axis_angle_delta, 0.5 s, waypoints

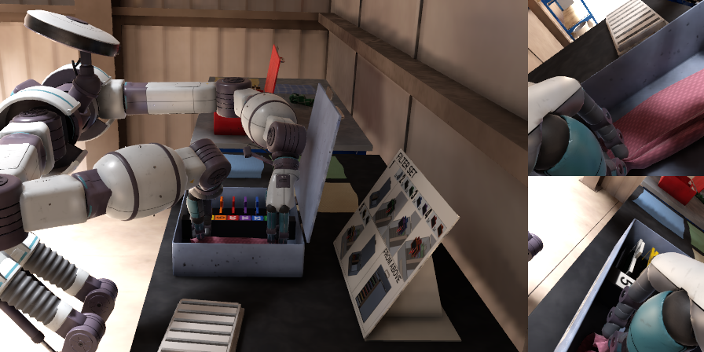R 499 -314 902, -1 -1 -100, -1 100 -1, 0, tips 20 57 150, 31 67 154, 6 68 153. L 687 -321 897, -1 0 -100, 2 100 0, 0, tips 22 -53 150, 31 -71 154, 6 -68 152. Base. Camera 593 -1654 1535, 4 94 -34, 100 -3 3

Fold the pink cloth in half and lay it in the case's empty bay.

right position: 0.0 0.0 0.0; gripper: 2.2; thumb: 0.2 -2.0 0.3; index: -0.1 1.2 0.1; middle: 0.0 1.1 0.2
left position: 0.0 0.0 0.0; gripper: 2.5; thumb: 0.0 1.7 0.4; index: -0.2 -0.9 0.1; middle: -0.1 -1.2 0.3
